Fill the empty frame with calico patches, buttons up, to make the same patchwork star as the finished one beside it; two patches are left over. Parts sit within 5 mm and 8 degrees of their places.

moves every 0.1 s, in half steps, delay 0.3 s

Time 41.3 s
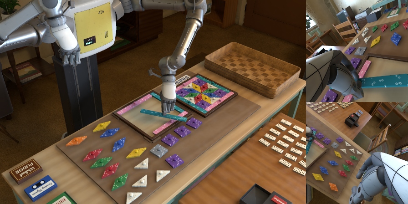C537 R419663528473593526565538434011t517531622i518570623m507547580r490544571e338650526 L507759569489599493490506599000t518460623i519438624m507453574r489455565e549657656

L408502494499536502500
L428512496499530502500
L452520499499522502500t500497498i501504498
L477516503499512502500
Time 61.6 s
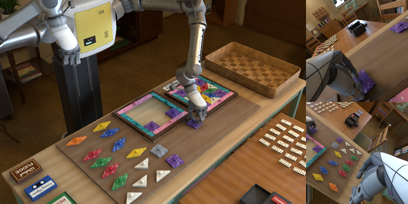C537 R419663528473593526565538434011t517531622i518570623m507547580r490544571e338650526 L548769566496599491436505577001t518461623i519436624m507453579r489456571e546658650

Li501503498m500500497r500500497
Lt500495499m500500496r500500497
Lm500500497r500500497
Lm500500497r500499498
L501488503i500503499r500499498
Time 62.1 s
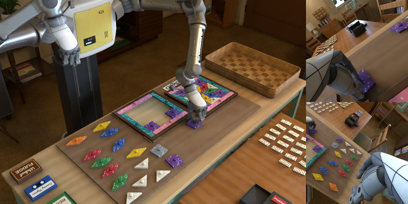C537 R419663528473593527565538434011t517531622i518570623m507547580r490544571e338650526 L548769566496599491436505577000t518461622i519438623m507453577r489456569e546658650

L501476503
L498462503e493464496
L493456508e495460501
L477460519e500468512
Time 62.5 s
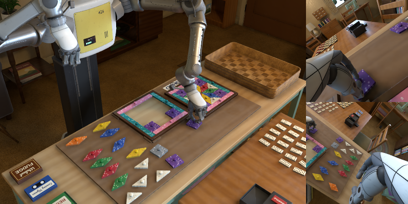C537 R419663528473593527565538434011t517531622i518570623m507547580r490544571e338650526 L548768566496599491436505577000t518459622i519438624m507453574r489455566e546658650

L459472536500502500500e510484527
L438486556499504502500e513490533
L424494568499506502500e515500537
L415500575499508502500e514508534
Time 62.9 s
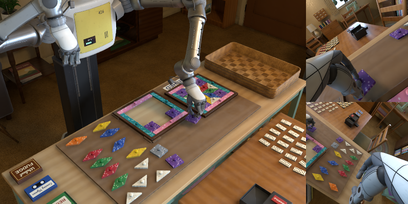C537 R418663527473593527565538434011t517531622i518570623m507547580r490544571e338650526 L544760569496599490437505577000t518459622i519438624m507453574r489455566e547650654

L413500574499508502500
L413500574499506502500
L413502574499506502500
L413500574499506502500
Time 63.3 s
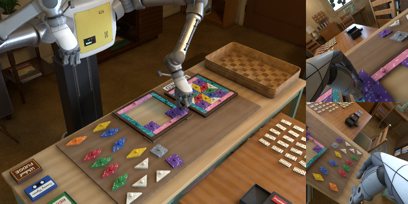C537 R419663528473593527565538434011t517531622i518570623m507547580r490544571e338650526 L528759583495599489440506580000t518459622i519438624m507453574r489455566e550650662

L415500575498508503500e504524509
L418500570498508503500
L426502565499506502500
L441510551499504502500
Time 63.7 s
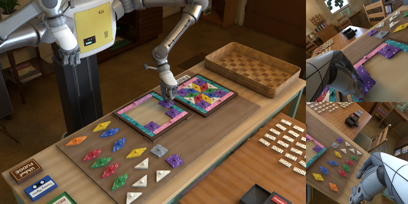C537 R419663528473593527565538434011t517531622i518570623m507547580r490544571e338650526 L512759596494599488443506582000t518459622i519438624m507453574r489455566e552654665

L461518535499504502500
L480516518
L493506508500502500500
hold
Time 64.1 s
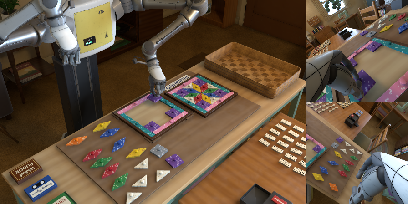C537 R418663528473593527565538434011t517531622i518570623m507547580r490544571e338650526 L498761609492599487447507584000t518459622i519438624m507453574r489455566e553662666

L501498503
L501500503500502500500
L502508504499508497500
L502518504500516496500
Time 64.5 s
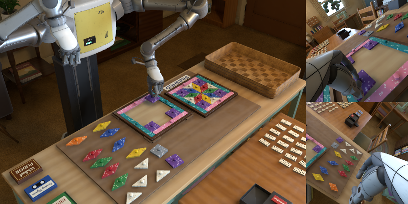C537 R419663528473593527565538434011t517531622i518570623m507547580r490544571e338650526 L497762609492599487448507585000t518459622i519438624m507453574r489455566e553663666

L501522503500514496500e503520507
L500522504e508534521
L500516507e511542537
L499510509e507542539
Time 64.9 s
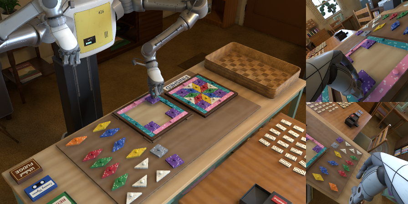C537 R419663528473593526565538434011t517531622i518570623m507547580r490544571e338650526 L498765609493599488454507588000t518459622i519438624m507453574r489455566e553664666

L499504509e506526529
hold
hold
hold
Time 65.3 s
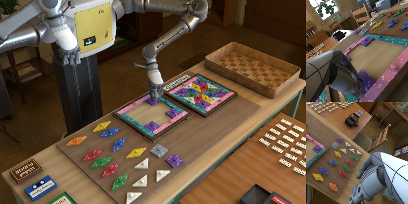C537 R419663528473593526565538434011t517531622i518570623m507547580r490544571e338649526 L497768610494599488455508589000t518459622i519438624m507453574r489455566e555672673

R512512496498500499500e503498499 L501500503t500498499
R524528487498502496500e500500500 L501498503t500499500i500501500
R537544473496504495500e500498500 Lt500501500i500499500
R544556466495504492500e508508495 L501494503
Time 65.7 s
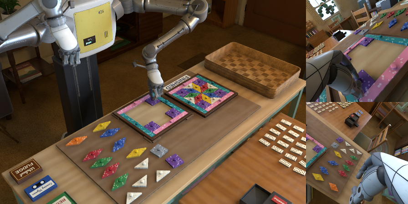C537 R419664527474593526565537434011t517531622i518570623m507547580r490544571e338649526 L497768611494599488455508589000t518459622i519438624m507453574r489455566e555673673

R550562463493504491500e517526487 L502484504t500502500i500498500
R550564463493504491500e527540482 L510472503500498500500t499505500i499496500m500500502r500501502
R550564463493504491500e530546481 L531468507501494498500t499508500i499493500r500501504
R550564463493504491500 L554472511501492498500t499507500m499499503r500501504
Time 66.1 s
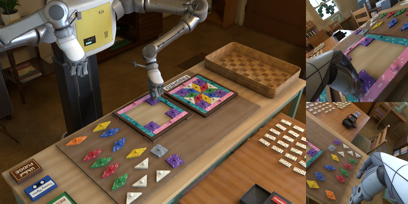C537 R428674520478594524565533431011t517532622i518570623m507547580r490544571e339651525 L498766611494599488455508589000t518460622i519437624m507453574r489455566e555671674

R551566465492506490500 L581484516503488499500m499500502r500500503
R551568465492506490500 L603490520505486499500m500500502r500500502
R552568464492504490500 L610482522505486499500m500500502
R550570463493504491500 L611468520504484498500m500500502e495434562
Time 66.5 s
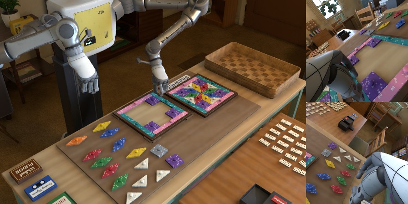C537 R439688511484596521564527428011t517532622i518570623m507547580r490544571e345660521 L508761612495599489450507586010t517468622i518430624m507452577r489456570e556663682

R550572463493504491500e544568489 L611460520504484498500i500501500m500500502
R549572462493504491500e545572492 L610458519505484499500
R549574462492504493500e541564494 L610460519505484499500m500500501
R550574463491506492500 L611460520505484499500m500500501
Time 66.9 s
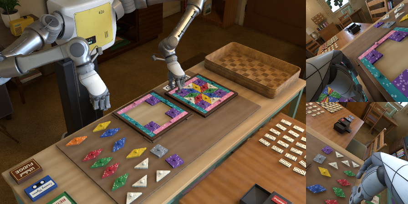C537 R448700504489598518563521425011t517532622i518570623m507547580r490544571e350667519 L528757616497600491442505582011t517468622i518429624m507453579r489456571e556654693

R550574463492504490500 L611458520505486499500
R550576463492504490500 L610458519507486497500
R549580462493504491500 L604462518507484497500
R552580461493504491500 L595466517505484499500
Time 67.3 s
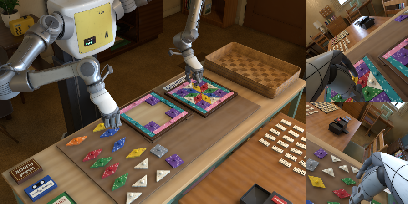C537 R460717495495599514562514423011t517532622i518570623m507547580r490544571e359683518 L554748620498600495433502574011t517468622i518430624m507453580r489456571e552640705

R552582461491504492500 L573472514503486499500
R550586463491504492500 L549480511503490499500e501502503
R549588462492504490500 L522490506e503508502
R549594462492506490500
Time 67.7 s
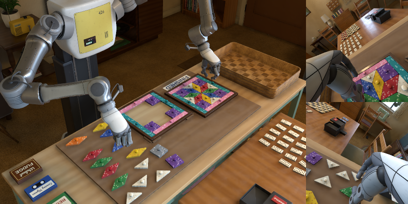C537 R471734486500600510560508421011t517532622i518570623m507547580r490544571e368694519 L574741623499600499425500567011t517468622i518430624m507453580r489456571e550635707

R546598462491506492500 L499498502
R543596467492504493500
R532582475492504493500
R521562485494504494500
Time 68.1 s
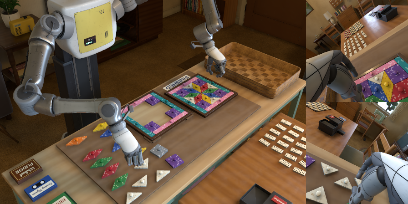C537 R480750479505600506558502419011t517532622i518570623m507547580r490544571e375702521 L577740623500600500424500565011t517468622i518430624m507453580r489456571e551636708

R507536492496502495500
hold
hold
hold
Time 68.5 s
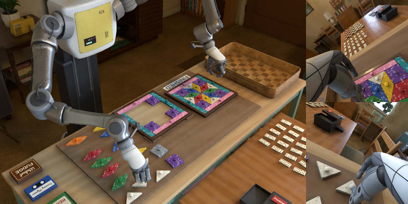C537 R487766474508600502557497418011t517532622i518570623m507547580r490544571e384712526 L577740623500600500424500565011t517468622i518430624m507453580r489456571e551636709

L497500501
hold
R500498500
R498498499
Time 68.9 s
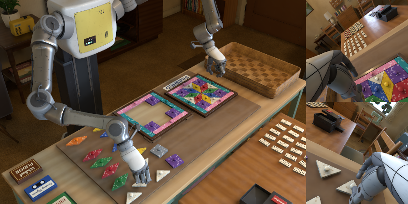C537 R487766474509600501557496418011t517532622i518570623m507547580r490544571e384713526 L577740623500600500424500565011t517468622i518430624m507453580r489456571e551636709

hold
hold
hold
R498508503t500503500i500497500
R498518503t501505500i501495500
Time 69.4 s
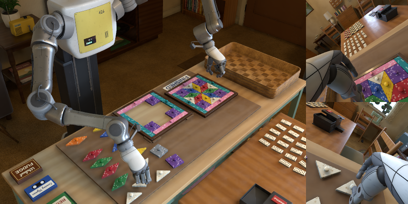C537 R487766473509600501557496418011t517532622i518570623m507547580r490544571e384713526 L577740623500600500424500565011t517468622i518430624m507453580r489456571e551636708

R498520503
R496512502t501505500i501495500e506502501
R496504502t501504500i500495500e505498499
R497500501t501504500i500495500
Rt501504500i500495500
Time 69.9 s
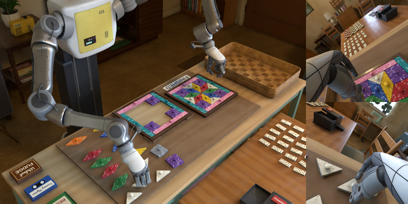C537 R487769474509600501557496418005t517536622i519566624m507547580r490544571e384714527 L577740623500600500424500565011t517468622i518430624m507453580r489456571e551636708

Rt500501500i500498499
Rt500503499i500497498m500500497r499500498
Rr499500497
Rt501504499i501496499m500500496r500500497
R499498502m500500497r500500497
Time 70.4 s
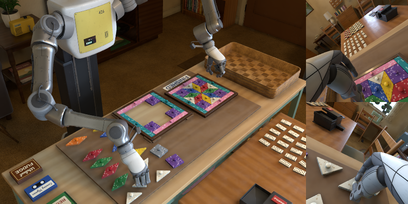C537 R487769474509600501557496418000t518539622i519562624m507547580r490544571e384714527 L577740623500600500424500565011t517468622i518430624m507453580r489456571e551636708

R499488502
R498476503
R497462517498494499500m500500498r500501498
R497458533498484499500
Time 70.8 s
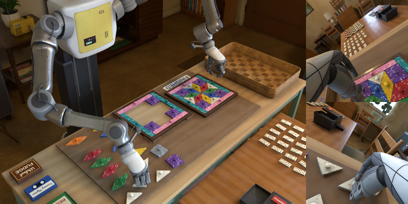C537 R487769474509600501557496418000t518539623i519562624m507547575r489544567e384714527 L577741623500600500424500565011t517468622i518430624m507453580r489456571e551636708

R494460557501474498500
R492466575501466498500
R492480584501460498500
R492492586503458499500
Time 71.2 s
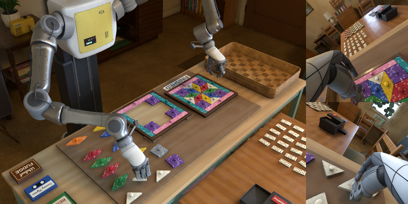C537 R486762478509600501562495422000t518539623i519562624m507547574r489545565e381712525 L577741623500600500424500565011t517468622i518430624m507453580r489456571e551636708

R494498587503458499500e474484493
R492500586503460499500
R491500588503460499500
R491498588503458499500
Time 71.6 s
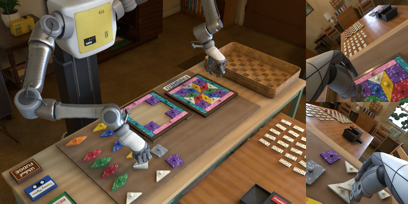C537 R485759497509599504583495444000t518539623i519562624m507547573r489545565e371709524 L577740623500600500424500565011t517468622i518430624m507453580r489456571e551636708

R493498589503458499500
R494498587503458499500
R494500587503458499500
R492500586503460499500
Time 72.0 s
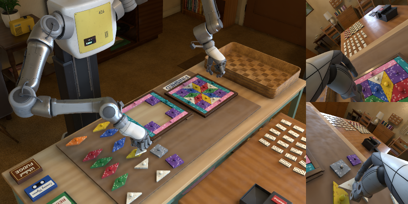C537 R484759515508599507595494470000t518539623i519562624m507547573r489545565e367706523 L577740623500600500424500565011t517468622i518430624m507453580r489456571e551636708

R492500586503460499500
R494498587503460499500
R494498587503458499500
R494498587504458500500
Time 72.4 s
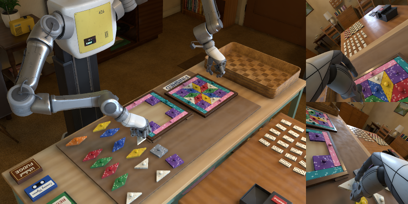C537 R483759531506599510600494494000t518539623i519562624m507547573r489545565e367704523 L577741623500600500424500565011t517468622i518430624m507453580r489456571e551636708

R494498587504458500500
R495498586503460499500
R494498583502460501500
R496500577502460501500
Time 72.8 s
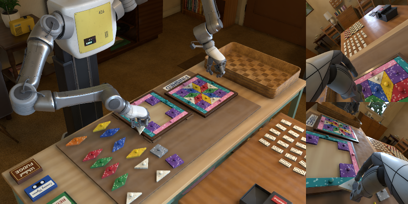C537 R483759551503599513596494526000t518539623i519562624m507547573r489545565e371702521 L577740623500600500424500565011t517468622i518430624m507453580r489456571e551636708

R496510561502466501500e539492498
R496518542503474499500
R498514520503484499500
hold
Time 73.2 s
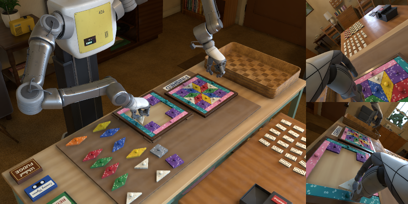C537 R482760566499599514586494551000t518539623i519562624m507547573r489545565e378701521 L577741623500600500424500565011t517468622i518430624m507453580r489456571e551636708

R497500501
hold
hold
hold
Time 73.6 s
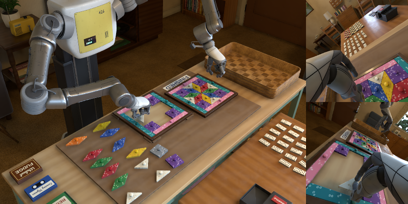C537 R482762568498599515582493557000t518539623i519562624m507547573r489545565e380701521 L577741623500600500424500565011t517468622i518430624m507453580r489456571e551636708

R496508502
R496518502498502499500
R496524502
R496520502
R496514500
R495510497
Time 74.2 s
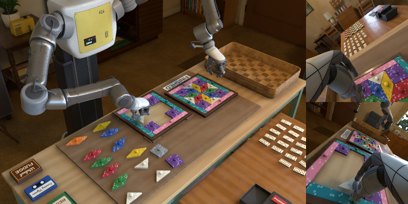C537 R482764568498599515582493556000t518539623i519562624m507547573r489545565e380702521 L577741623500600500424500565011t517468622i518430624m507453580r489456571e551636708

R495504497
hold
hold
hold
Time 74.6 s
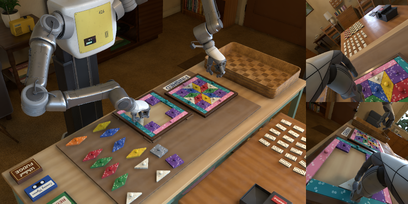C537 R481768568499599514583493556000t518539623i519562624m507547573r489545565e379704522 L577741623500600500424500565011t517468622i518430624m507453580r489456571e551636708

Rt501502499i500499499
R497498501t500501500i500499500
Rt500499500i500501500
R497494501
R498484496t500498500i500502500
R499472490500502500500t500497500i500503500m500500501r500500501
R502472469500504500500t499494500i499506500m500500504r500499504
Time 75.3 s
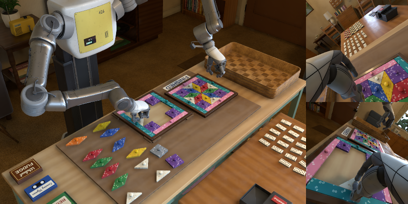C537 R481768568498599514583493556000t518539623i519562624m507547573r489545565e379704522 L577741623500600500424500565011t517468622i518430624m507453580r489456571e551636708

R505478442497508501500t499494500i499506500m500500505r500499505
R508488414497512501500m500500505r500499504
R510494394498514499500
R511498385498516499500r500500501
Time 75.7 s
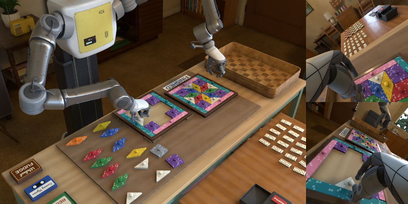C537 R482763562499599514584494553007t517534622i519568624m507547577r489544569e378700520 L577740623500600500424500565011t517468622i518430624m507453580r489456571e551636708

R512498383497516501500r500500501
R511498385497516501500
R512498386496514500500
R511498385496514500500
